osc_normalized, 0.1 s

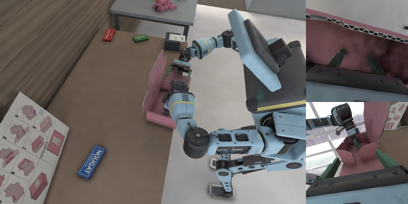R 519 -192 850, 11 99 -7, 99 -11 0, 108. L 546 43 796, 18 -2 -98, 12 99 0, 70. Base. Camera 525 801 1762, 8 -64 -77, -98 -20 6

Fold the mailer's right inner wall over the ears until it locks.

[0.000, 0.000, 0.000, 0.000, 0.000, 0.000, -0.97, 0.000, 0.000, 0.000, 0.000, 0.000, 0.000, -0.27, 0.000, 0.000, 0.000]
